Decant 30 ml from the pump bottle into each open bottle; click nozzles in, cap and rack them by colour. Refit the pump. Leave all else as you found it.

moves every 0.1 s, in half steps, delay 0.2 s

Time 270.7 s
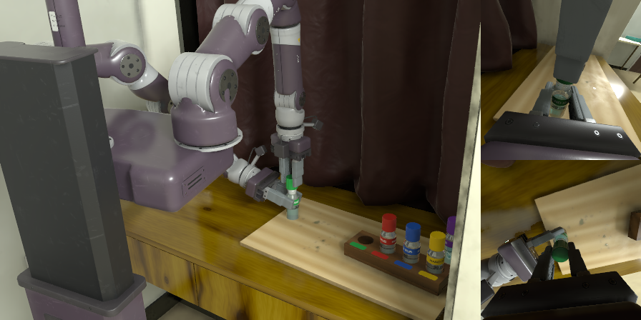C524 R522663563500600500570500428029e514537549 L525676559579526445443500418033e446605569

hold
hold
hold
hold
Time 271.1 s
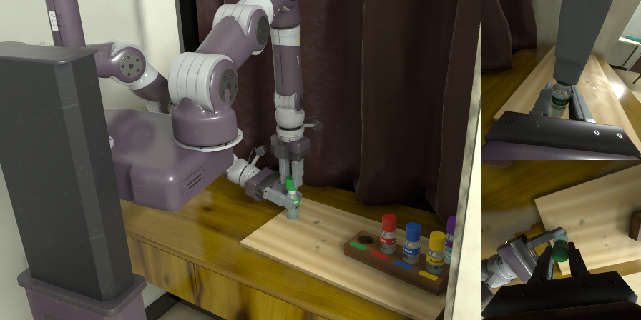C524 R522663563500600500570500428029e514538550 L525676559579526445443500418033e446605569

R499506498
R499512498
R497510499
hold
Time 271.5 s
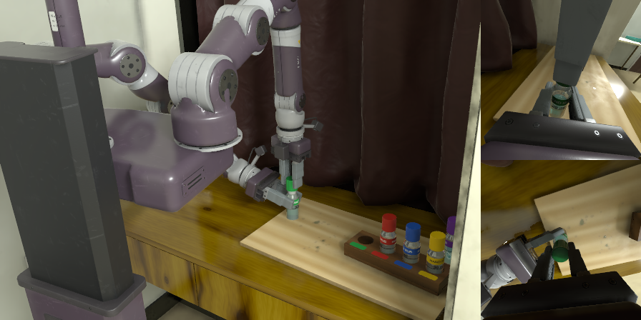C524 R522664563500600500570500429029e514538550 L525676559579526445443500418033e446605569

hold
R499502498500526500500
R499502498500556500500
R499502498499584498500
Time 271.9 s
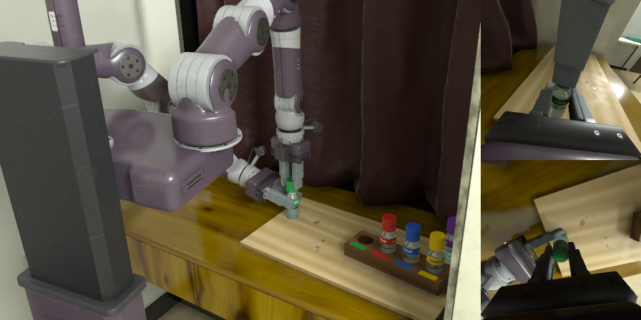C524 R522665563500600500569500427029e514539550 L525676559580525445443499418033e446605569

R499502498499602498500
R499502498499610498500
R499502498499612498500
R498502497499614498500
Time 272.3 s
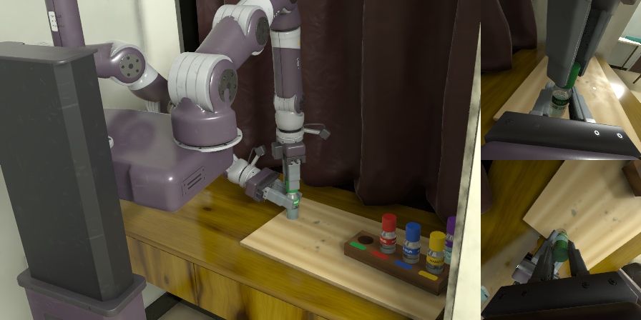C524 R522665563500600500513500401029e514539550 L525676559579526445443500418033e446605569

R498502497499612498500
R500502496497612499500
R500502496498612501500
R500502496497614499500
